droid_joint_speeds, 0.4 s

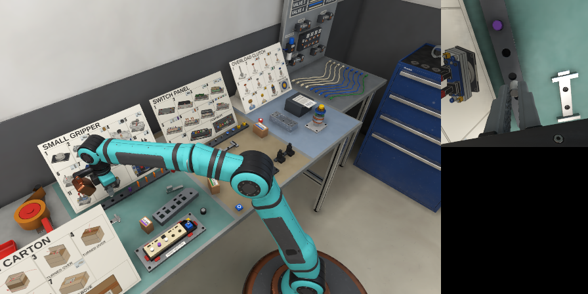R joints -39 22 75 0 82 -55, 704 513 73, 0 1 -100, -100 -7 0, 10. Base. Camera -146 615 975, 59 -45 -67, -61 -80 0

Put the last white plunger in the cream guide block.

[-0.04, -0.28, 0.16, 0.01, 0.12, 0.06, 1.00, 0.000, 0.000, 0.000]
